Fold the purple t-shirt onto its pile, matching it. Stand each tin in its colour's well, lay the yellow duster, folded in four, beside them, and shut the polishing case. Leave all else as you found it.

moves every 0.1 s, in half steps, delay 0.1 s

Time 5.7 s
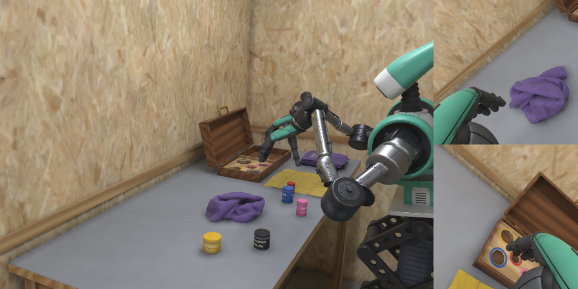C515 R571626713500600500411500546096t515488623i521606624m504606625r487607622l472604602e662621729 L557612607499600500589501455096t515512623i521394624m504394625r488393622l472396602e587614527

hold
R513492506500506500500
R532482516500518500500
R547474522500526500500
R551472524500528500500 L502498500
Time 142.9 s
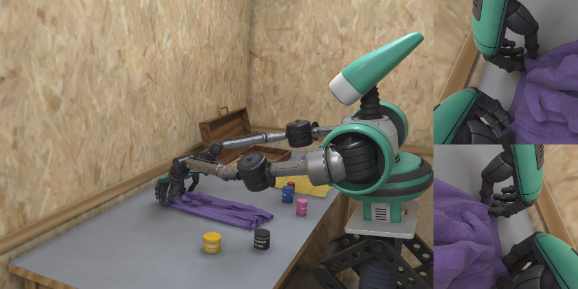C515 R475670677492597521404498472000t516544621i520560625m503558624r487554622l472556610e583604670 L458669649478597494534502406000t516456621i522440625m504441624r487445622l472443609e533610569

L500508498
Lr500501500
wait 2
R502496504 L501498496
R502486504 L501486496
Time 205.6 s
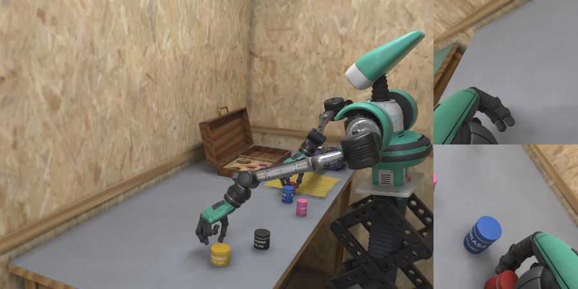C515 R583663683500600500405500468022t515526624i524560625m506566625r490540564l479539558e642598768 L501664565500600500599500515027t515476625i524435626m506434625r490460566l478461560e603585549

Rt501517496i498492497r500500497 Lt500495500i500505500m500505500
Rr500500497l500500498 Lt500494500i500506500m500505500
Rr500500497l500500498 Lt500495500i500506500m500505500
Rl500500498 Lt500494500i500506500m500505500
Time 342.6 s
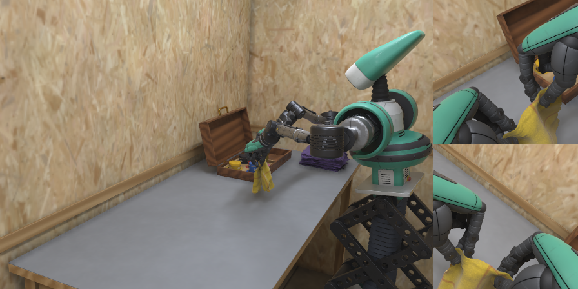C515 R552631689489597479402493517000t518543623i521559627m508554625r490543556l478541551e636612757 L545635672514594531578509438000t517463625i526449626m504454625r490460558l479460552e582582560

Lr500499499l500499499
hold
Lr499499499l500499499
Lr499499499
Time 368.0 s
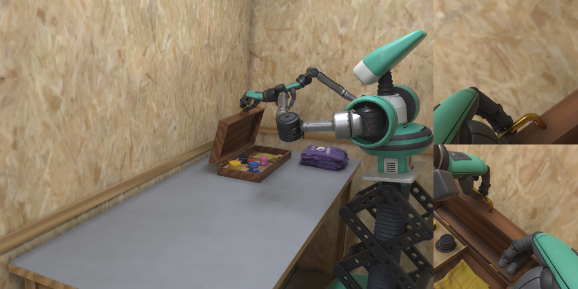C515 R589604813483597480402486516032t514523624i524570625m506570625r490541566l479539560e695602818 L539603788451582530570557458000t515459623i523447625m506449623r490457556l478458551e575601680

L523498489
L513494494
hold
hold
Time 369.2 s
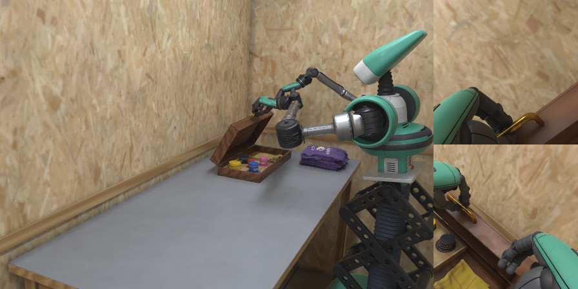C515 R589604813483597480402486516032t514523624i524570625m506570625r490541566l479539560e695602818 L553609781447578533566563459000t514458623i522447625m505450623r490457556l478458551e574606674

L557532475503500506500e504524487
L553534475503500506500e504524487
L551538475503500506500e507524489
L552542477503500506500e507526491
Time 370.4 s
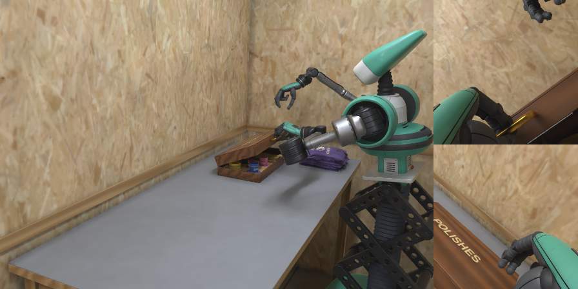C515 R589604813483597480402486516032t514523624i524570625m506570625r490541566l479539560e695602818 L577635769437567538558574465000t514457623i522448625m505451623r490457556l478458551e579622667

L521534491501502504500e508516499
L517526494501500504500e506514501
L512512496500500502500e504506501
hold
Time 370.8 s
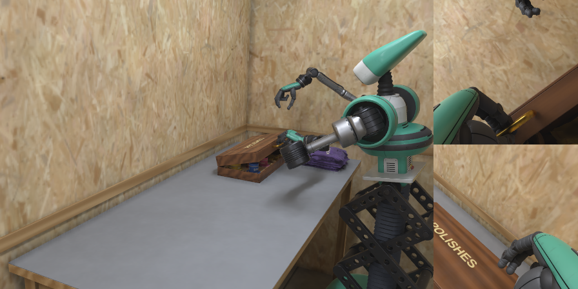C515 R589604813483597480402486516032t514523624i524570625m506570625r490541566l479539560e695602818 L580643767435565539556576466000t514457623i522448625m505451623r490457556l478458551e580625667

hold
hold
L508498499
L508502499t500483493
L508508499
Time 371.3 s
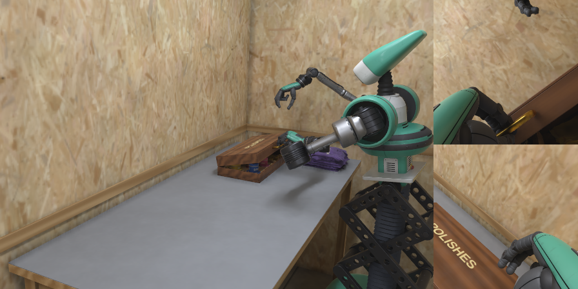C515 R589604813483597480402486516032t514523624i524570625m506570625r490541566l479539560e695602818 L580644767435565540556576466000t514457623i522448625m505451623r490457556l478458551e581625667

L508510499500500502500
L506512499
L506512499
L506512497
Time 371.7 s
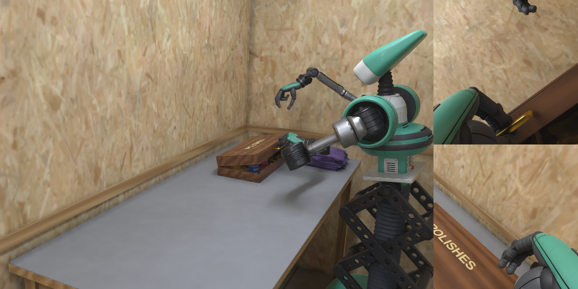C515 R589604812483597480402486516032t514523624i524570625m506570625r490541566l479539560e695602818 L581646767435564540555577467000t514457623i522448625m505450623r490457556l478458551e581626667

L506512497500500502500
L506512499
L506512499
L506510499
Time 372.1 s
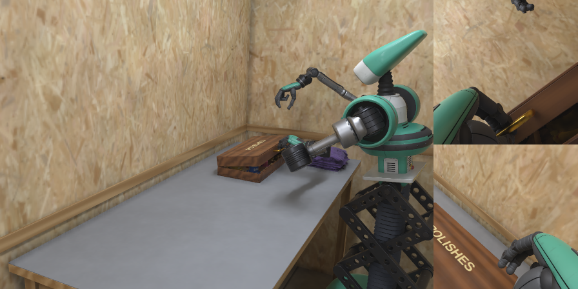C515 R589604813483597480402486516032t514523624i524570625m506570625r490541566l479539560e695602818 L582648767434563540554577467000t514457623i522448625m505450623r490457556l478458551e582627667

L506512499500502502500
L506512499
L506514497
L504512499
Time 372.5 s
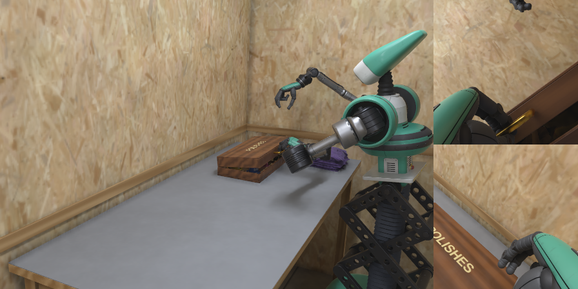C515 R589604812483597480402486516032t514523624i524570625m506570625r490541566l479539560e695602818 L582650766434563541553578467000t514457623i522448625m505450623r490457556l478458551e583628666

L504512499
L506512499500500502500e503502506
L506512499t503482492i499509496e503502506
L504512499e502502504
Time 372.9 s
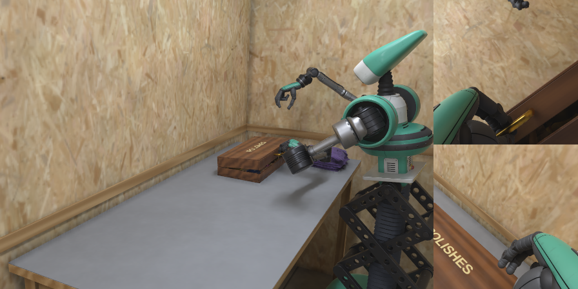C515 R589604812483597480402486516032t514523624i524570625m506570625r490541566l479539560e695602818 L583653766433562541553579468000t514457623i522448624m505450623r490457556l478458551e583629666

L504510499
L504510499i498508497
L504510499t502482492
L504510499
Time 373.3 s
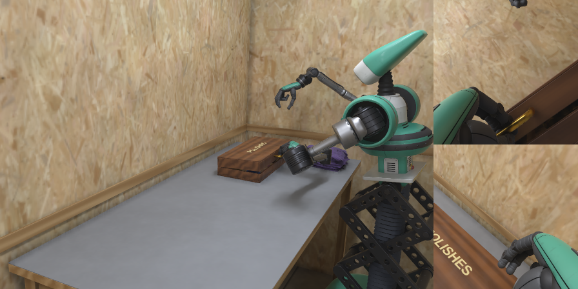C515 R589604812483597480402486516032t514523624i524570625m506570625r490541566l479539560e695602818 L583655766433562541553579468000t515456623i524449624m505450623r490457556l478458551e583630666

L504510499
L504512499
L504512499
L504510499t501482492
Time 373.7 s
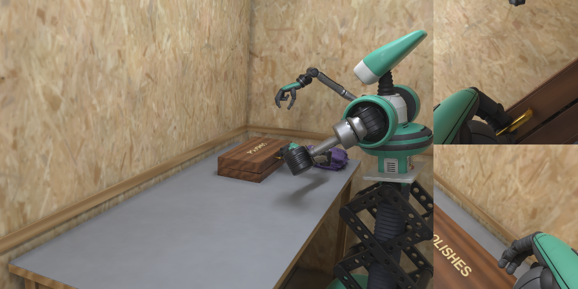C515 R589604812483597480402486516032t514523624i524570625m506570625r490541566l479539560e695602818 L583657766433562541553579468000t515456623i524448625m505450623r490457556l478458551e584631666

L504510499
L504512499
L504512499
L502496500500500500500t503483492
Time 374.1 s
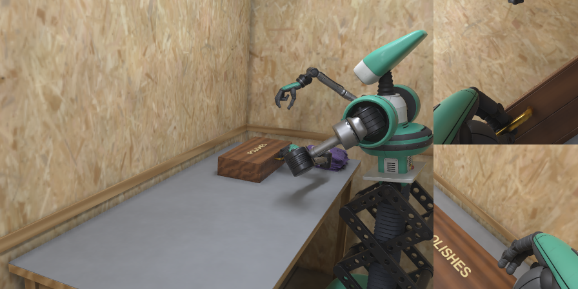C515 R589604812483597480402486516032t514523624i524570625m506570625r490541566l479539560e695602818 L583659766433561542553579468000t515455623i524448625m505450623r490457556l478458551e585631666

Lm500506497
Lt502483492
hold
Li498508497
hold
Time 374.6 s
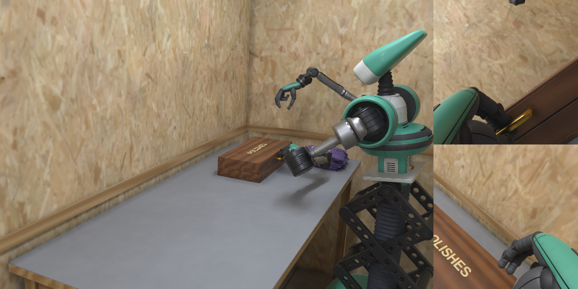C515 R589604812483597480402486516032t514523624i524570625m506570625r490541566l479539560e695602818 L583658766433561542553579469000t515455623i524447625m506450623r490457556l478458551e585631666

L502500500498500500500
L502502500
L502504500t501483492
L502506500
L502508500
L502510500t502483492
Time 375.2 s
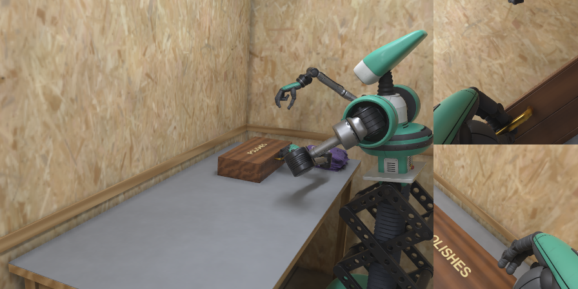C515 R589604812483597480402486516032t514523624i524570625m506570625r490541566l479539560e695602818 L583659766433561542553579468000t515455623i524447625m506450623r490457556l478458551e585632666

L502512500i498509496
L502512500
L502514500
Li497511496
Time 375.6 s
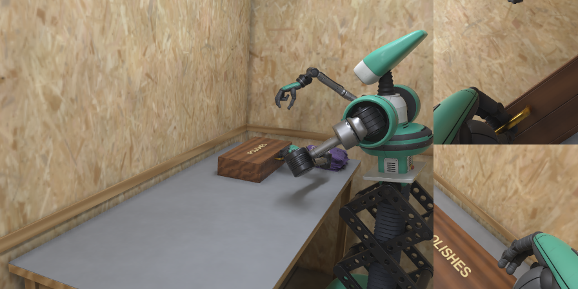C515 R589604812483597480402486516032t514523624i524570625m506570625r490541566l479539560e695602818 L583660766433561542553579469000t516453622i524446625m506450623r490457556l478458551e585632666

L502514498
L504512498
hold
hold
L504502498t501493496i497508496m500502498r500501501l500501501
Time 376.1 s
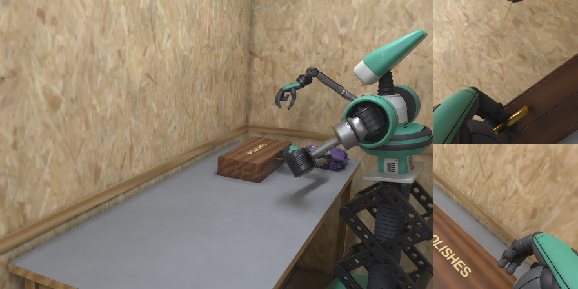C515 R589604812483597480402486516032t514523624i524570625m506570625r490541566l479539560e695602818 L583660766433561542553579469000t516452621i525445626m506450623r490457556l478458551e585632666

L505494495t499509501i500496500m501491501r500502504
L507492495t499522503i500488500m500487501r500502508l501503506
L505492495t499523503i501488500m500482502r500501506l501502507
L504494498i499488500
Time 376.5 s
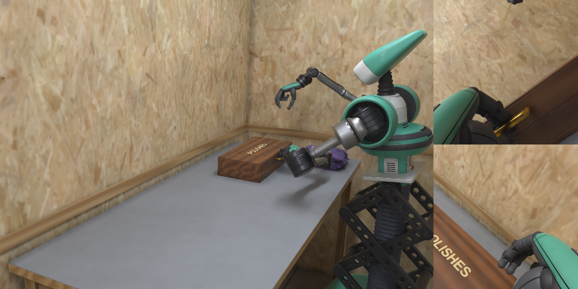C515 R589604813483597480402486516032t514523624i524570625m506570625r490541566l479539560e695602818 L584659766433562542553579468002t516459622i524441626m506443624r490459560l478460553e585632666

L502494498i499494500r500500502
L502494498r500500502l500500502
L504494498r500500502
L508492497
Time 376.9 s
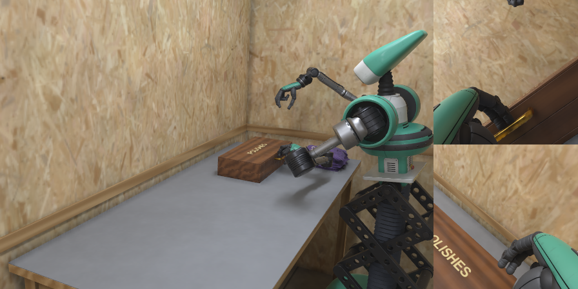C515 R589604812483597480402486516032t514523624i524570625m506570625r490541566l479539560e695602818 L584658766433562542553579468030t515475624i524430626m506430625r490459564l479461559e585632666

L513488494r500501501
L519484492e497496504
L523480487t500502500i500498500m500498500e497494504
L519480490498500500500t500508500i500493500m500493500
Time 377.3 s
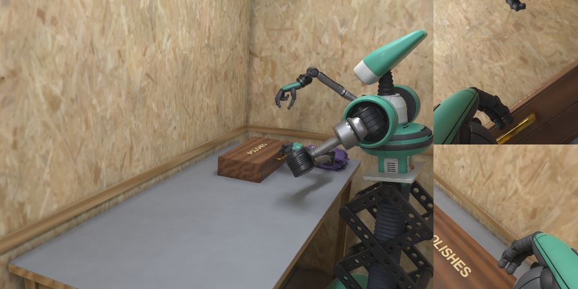C515 R589604812483597480402486516032t514523624i524570625m506570625r490541566l479539560e695602818 L586656765433562542553579468031t515476624i524430626m506430625r490460566l478461560e585632666

L513480490498500498500t500513500i500488500m500487500
L513474488495500495500t500514500i500487500m500487500
L516460482493500491500
L511446476490500487500
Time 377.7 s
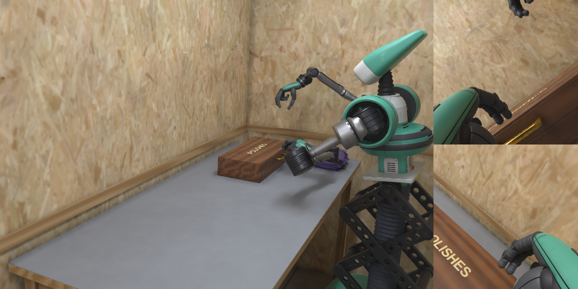C515 R589604812483597480402486516032t514523624i524570625m506570625r490541566l479539560e695602818 L590651762434563541554577466054t515487624i524419626m506418625r490460566l478461560e584631666

L504436471488502483500e482476484
L494430467487502479500e477468479
L487428465485504478500e477466475
L482430466485504478500e480466470
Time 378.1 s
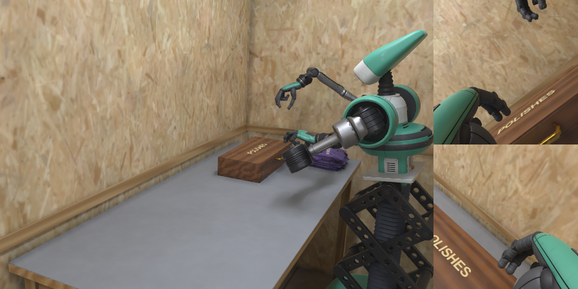C515 R589604813483597480402486516032t514523624i524570625m506570625r490541566l479539560e695602818 L592639756443574536562568460062t515492624i524415626m506415625r490460566l478461560e581626663

L476432467485504478500e480466470
L467436466485504476500e484464468
L461440465483504476500e484464466
L455442465483504476500e486462466
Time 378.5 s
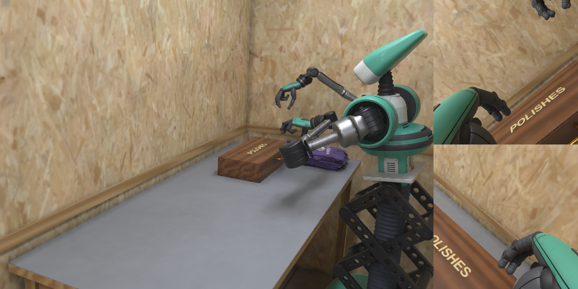C515 R589604812483597480402486516032t514523624i524570625m506570625r490541566l479539560e695602818 L588627750455584529570554453062t515492624i524415626m506415625r490460566l478461560e577620656

L451446466483502478500
L452454470485502480500
L457462475488502481500
L469472482492502487500
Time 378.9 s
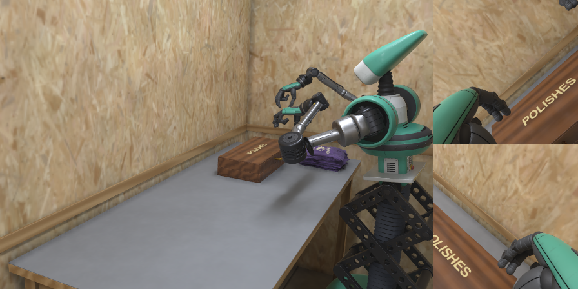C515 R589604812483597480402486516032t514523624i524570625m506570625r490541566l479539560e695602818 L578615742472594518576534445062t515492624i524415626m506415625r490460566l478461560e574612649

L480482486495502491500
L491490493
hold
hold
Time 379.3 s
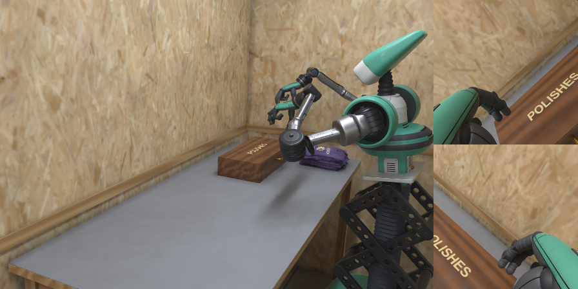C515 R589604812483597480402486516032t514523624i524570625m506570625r490541566l479539560e695602818 L574611739479597515578525442062t515492624i524415626m506415625r490460566l478461560e573610647

hold
L500500500 B498500500
B491501500
B479502500
B466502500
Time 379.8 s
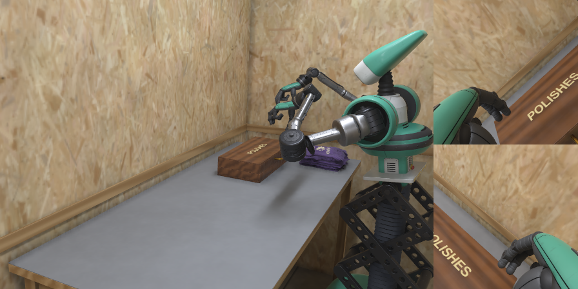C515 R589604812483597480402486516032t514523624i524570625m506570625r490541566l479539560e696602817 L574611738479597514578525442062t515492624i524415626m506415625r490460566l478461560e574610646

B455503500
B446504500
B439505500
B434504500
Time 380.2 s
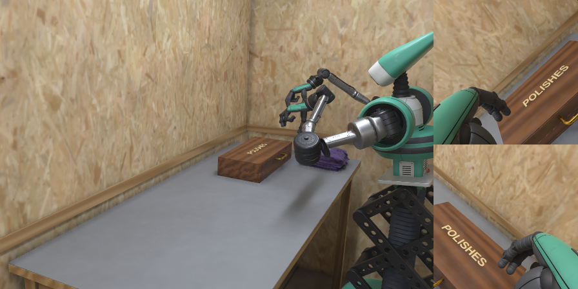C515 R604604801483597480402486516032t514523624i524570625m506570625r490541566l479539560e709602806 L588611727479597514578525442062t515492624i524415626m506415625r490460566l478461560e588610635

B432505499
B433505499
B437505500
B443504500
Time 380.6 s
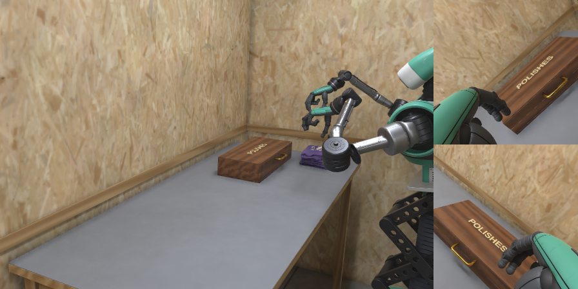C515 R626604784483597480402486517032t514523624i524570625m506570625r490541566l479539560e731602789 L610611710479597515578526442062t515492624i524415626m506415625r490460566l478461560e609610618

B451503500
B460502500
B472502500
B484501500
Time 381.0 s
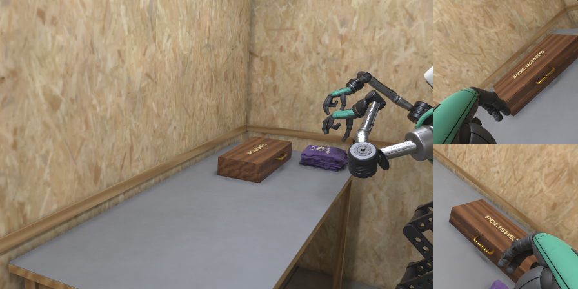C515 R643603770483597481402486517032t514523624i524570625m506570625r490541566l479539560e748602776 L627611696479597515578526442062t515492624i524415626m506415625r490460566l478461560e626610605

hold
hold
hold
hold
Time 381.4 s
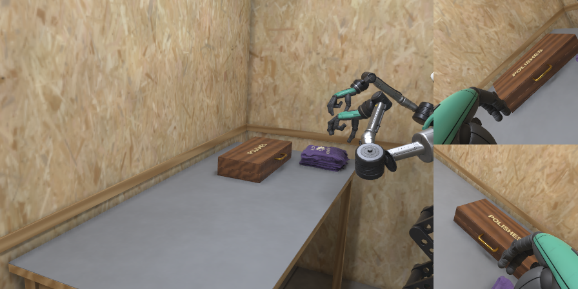C515 R645604768483597480402486517032t514523624i524570625m506570625r490541566l479539560e751602773 L629611694479597515578526442062t515492624i524415626m506415625r490460566l478461560e629610602

hold
hold
R500500500
hold
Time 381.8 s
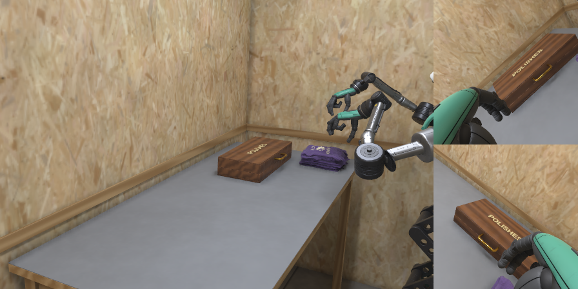C515 R645603768483597480402486517032t514523624i524570625m506570625r490541566l479539560e751602773 L630611694479597515578526442062t515492624i524415626m506415625r490460566l478461560e629610603

hold
hold
hold
hold
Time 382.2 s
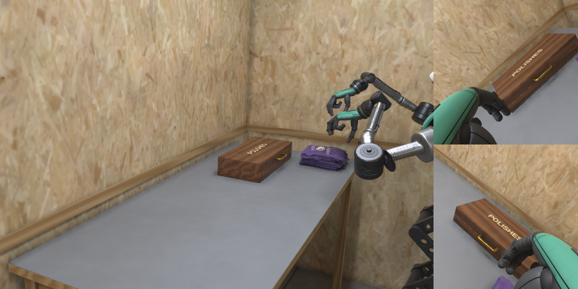C515 R645604768483597480402486517032t514523624i524570625m506570625r490541566l479539560e751602773 L629611694479597515578525442062t515492624i524415626m506415625r490460566l478461560e629610603

hold
hold
hold
hold
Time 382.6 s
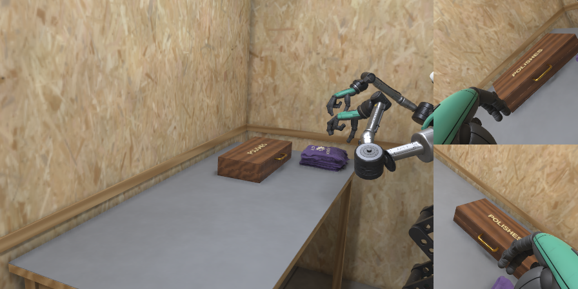C515 R645604768483597480402486517032t514523624i524570625m506570625r490541566l479539560e751602773 L629611694479597515578525442062t515492624i524415626m506415625r490460566l478461560e629610603

hold
hold
hold
hold
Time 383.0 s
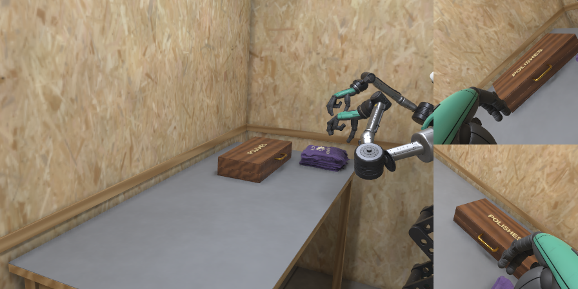C515 R645604768483597480402486517032t514523624i524570625m506570625r490541566l479539560e751602773 L629611694479597515578526442062t515492624i524415626m506415625r490460566l478461560e629610603

done
